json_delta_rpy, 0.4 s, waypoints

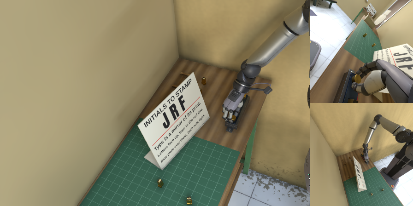R 296 -358 49, 0 0 -100, 63 78 0, 21, tips 12 22 104, 20 56 105, 5 56 105, -8 34 55. Base. Camera 325 428 1023, 22 -64 -74, -98 -18 -13

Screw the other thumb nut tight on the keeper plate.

{"arm": {"position": {"x": -0.6, "y": -1.0, "z": -1.8}, "grip": 0.04, "thumb": {"thumb_x": 1.1, "thumb_y": 9.1, "thumb_z": -2.7}, "index": {"index_x": -0.7, "index_y": -6.1, "index_z": -1.6}, "middle": {"middle_x": 0.0, "middle_y": -5.4, "middle_z": -1.5}, "ring": {"ring_x": 0.0, "ring_y": 0.0, "ring_z": -1.0}}}
